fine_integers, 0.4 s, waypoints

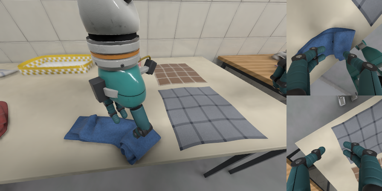R 367 -355 927, 0 -1 -100, 33 94 -1, 45, tips 0 -32 146, 12 30 147, -12 30 147. L 324 36 856, 1 1 -100, -71 -71 -2, 44, tips 0 31 146, 12 -30 147, -12 -30 147. Base. Head 0 40. Camera 193 0 1050, 77 0 -64, 0 -100 0
36745,-35475,92731,-5291,-30950,106,4479,0,-3150,14558,1152,3039,14702,-1151,3039,14671,32354,3553,85553,-28879,11932,-116,4355,0,3085,14558,1151,-2976,14675,-1152,-2984,14671,0,0,0,-16,6968

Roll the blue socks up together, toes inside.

36748,-35470,92730,-5289,-30951,103,4502,0,-3161,14555,1151,3051,14695,-1152,3050,14664,32344,3623,86681,-28470,11780,-307,4583,0,3225,14557,1152,-3050,14669,-1151,-3056,14664,6,11,0,-30,6971
